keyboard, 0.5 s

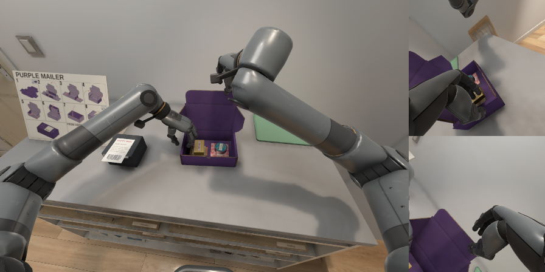R 65 238 463, -2 92 38, -22 -38 90, 28, tips 17 25 124, 26 69 125, 6 69 125, -15 69 121. L -82 447 406, 0 100 0, -100 0 6, 28, tips 17 -24 123, 26 -69 124, 6 -69 125, -15 -70 121. Base. Camera 1387, 0 71 70, 100 0 0

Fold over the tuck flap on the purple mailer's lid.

R> a10 f8 w16 i1 e13 j5
